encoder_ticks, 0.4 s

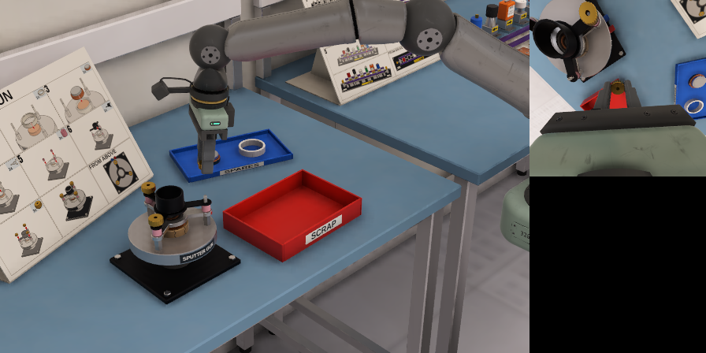R joints 35 50 -10 51 10 74 -16, 584 -436 1009, 9 -5 -99, -46 -89 0, 24. Torso joints 494. Base. Camera 1445 669 1810, -58 -63 -51, -73 68 -2
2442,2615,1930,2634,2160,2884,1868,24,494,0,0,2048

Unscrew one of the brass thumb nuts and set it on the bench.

2503,2647,1917,2680,2185,2812,1783,0,494,0,0,2048
